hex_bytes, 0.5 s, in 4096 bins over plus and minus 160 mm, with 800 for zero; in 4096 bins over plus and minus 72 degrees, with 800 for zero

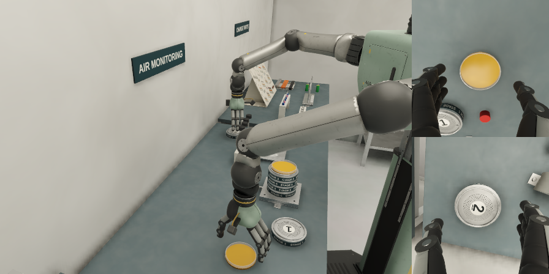R 159 603 1436, 0 100 -1, 1 -1 -100, 126, tips 0 -76 145, 23 74 147, 0 74 147, -23 74 147. L 97 623 608, 0 100 0, -86 0 52, 117, tips 0 69 145, 23 -67 147, 0 -67 147, -23 -67 147. Base. Camera 681, 0 43 90, 100 1 0

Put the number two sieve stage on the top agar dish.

83C7C18497FB80180D000800800800800800800800800800800800800800800800800800800104800800800800800800800800800800800800800800800
